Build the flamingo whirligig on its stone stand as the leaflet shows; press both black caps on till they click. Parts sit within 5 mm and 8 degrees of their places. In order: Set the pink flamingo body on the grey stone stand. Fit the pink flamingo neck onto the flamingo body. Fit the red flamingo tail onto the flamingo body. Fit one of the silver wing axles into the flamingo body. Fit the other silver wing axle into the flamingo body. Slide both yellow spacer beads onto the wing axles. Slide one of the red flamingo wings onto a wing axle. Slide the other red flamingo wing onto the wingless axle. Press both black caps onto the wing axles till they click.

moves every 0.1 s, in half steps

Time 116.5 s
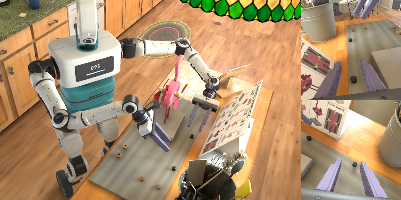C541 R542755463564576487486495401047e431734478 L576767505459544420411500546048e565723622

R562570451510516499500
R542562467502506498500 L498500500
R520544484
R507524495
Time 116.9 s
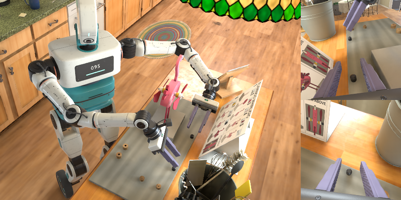C541 R551768456562577486478500402047e439734484 L575768505459544420411500546048e565724622

L500500500
R500500500500500500500
hold
hold
hold
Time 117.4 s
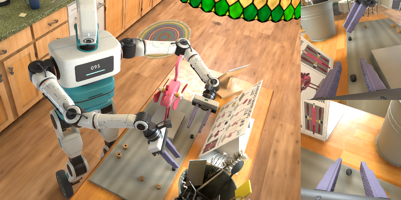C541 R552769456562577486478500402047e439734484 L575768505459544420411500546048e565724622

R500508500 L500508500
R500518500 L500518500
R500530500 L500530498502500500500
R502538500 L500538498
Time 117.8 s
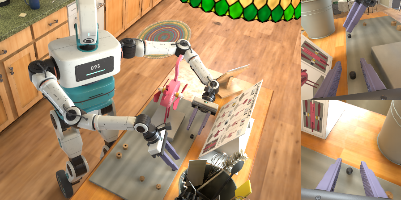C541 R552773456562577486478500402047e439736484 L575773505458545421411500546048e565725621

R500542500 L500540500
R500538500 L500538500
R500528500 L500528500
R500516500 L500516500
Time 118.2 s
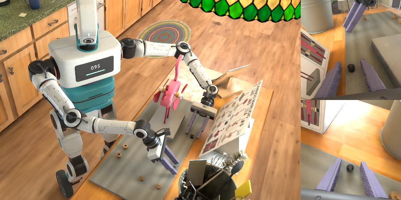C541 R552780455562577486478500402047e438740485 L575780505458545421411500546048e565727619

L500506500
hold
R500500500
R500500500500500500460e502508504 L500500500500500500460
R500500500500500500460 L500500500500500500460
